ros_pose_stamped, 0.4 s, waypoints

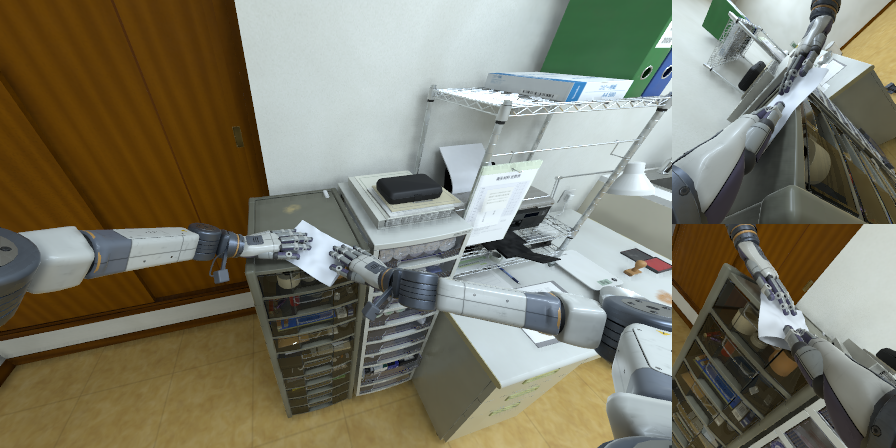R 551 -181 999, 37 15 -92, 85 35 40, 30, tips 56 104 74, 26 144 96, 5 154 101, -17 145 97, -40 124 85. L 661 -2 1016, 19 -33 -92, -10 93 -36, 27, tips 55 -104 75, 28 -138 102, 4 -153 102, -17 -145 97, -40 -124 84. Base. Head -15 36. Camera 133 -22 1522, 78 -21 -59, -26 -97 0
right_pose: {position: {x: 0.5505, y: -0.1808, z: 0.9987}, orientation: {x: 0.545, y: 0.814, z: 0.168, w: 0.114}}
right_gripper: {position: 0.0304}
right_thumb: {thumb_x: 0.0556, thumb_y: 0.1037, thumb_z: 0.0743}
right_index: {index_x: 0.0265, index_y: 0.1439, index_z: 0.0963}
right_middle: {middle_x: 0.0046, middle_y: 0.1543, middle_z: 0.1007}
right_ring: {ring_x: -0.0174, ring_y: 0.1454, ring_z: 0.0972}
right_little: {little_x: -0.0397, little_y: 0.1237, little_z: 0.0846}
left_pose: {position: {x: 0.6615, y: -0.0015, z: 1.0160}, orientation: {x: -0.068, y: 0.978, z: -0.176, w: 0.084}}
left_gripper: {position: 0.0268}
left_thumb: {thumb_x: 0.0551, thumb_y: -0.1040, thumb_z: 0.0748}
left_index: {index_x: 0.0280, index_y: -0.1385, index_z: 0.1020}
left_middle: {middle_x: 0.0039, middle_y: -0.1532, middle_z: 0.1022}
left_ring: {ring_x: -0.0175, ring_y: -0.1451, ring_z: 0.0974}
left_little: {little_x: -0.0403, little_y: -0.1237, little_z: 0.0844}
base: {forward: 0.0000, left: 0.0000, turn_left: 0.000}
head: {pan: -0.262, tilt: 0.627}

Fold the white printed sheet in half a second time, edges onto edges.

right_pose: {position: {x: 0.5514, y: -0.1810, z: 0.9981}, orientation: {x: 0.546, y: 0.814, z: 0.164, w: 0.110}}
right_gripper: {position: 0.0295}
right_thumb: {thumb_x: 0.0556, thumb_y: 0.1036, thumb_z: 0.0743}
right_index: {index_x: 0.0266, index_y: 0.1439, index_z: 0.0967}
right_middle: {middle_x: 0.0042, middle_y: 0.1541, middle_z: 0.1014}
right_ring: {ring_x: -0.0189, ring_y: 0.1490, ring_z: 0.0913}
right_little: {little_x: -0.0399, little_y: 0.1247, little_z: 0.0838}
left_pose: {position: {x: 0.6614, y: -0.0030, z: 0.9970}, orientation: {x: -0.081, y: 0.977, z: -0.175, w: 0.086}}
left_gripper: {position: 0.0297}
left_thumb: {thumb_x: 0.0567, thumb_y: -0.1042, thumb_z: 0.0748}
left_index: {index_x: 0.0266, index_y: -0.1429, index_z: 0.0977}
left_ring: {ring_x: -0.0174, ring_y: -0.1447, ring_z: 0.0978}
left_little: {little_x: -0.0406, little_y: -0.1246, little_z: 0.0831}
base: {forward: 0.0000, left: 0.0001, turn_left: 0.000}
head: {pan: -0.265, tilt: 0.626}
